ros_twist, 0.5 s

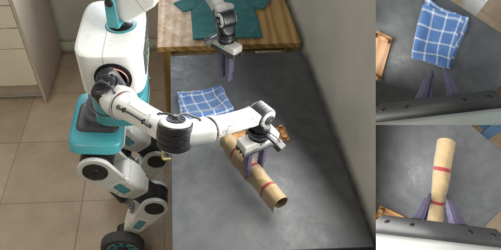R 494 -323 837, 0 0 -100, -89 -45 0, 41. L 439 140 857, 3 -5 -100, -63 77 -6, 29. Base. Camera 276 -1199 1962, 0 70 -72, 100 -2 -1

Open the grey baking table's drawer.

right_twist: {linear: {x: -0.099, y: -0.058, z: 0.016}, angular: {x: 0.01, y: -0.01, z: 1.37}}
right_gripper: {position: 0.031}
left_twist: {linear: {x: 0.007, y: -0.234, z: -0.033}, angular: {x: -0.29, y: -0.34, z: 1.15}}
left_gripper: {position: 0.029}
cmd_vel: {linear: {x: 0.000, y: 0.000}, angular: {z: 0.000}}
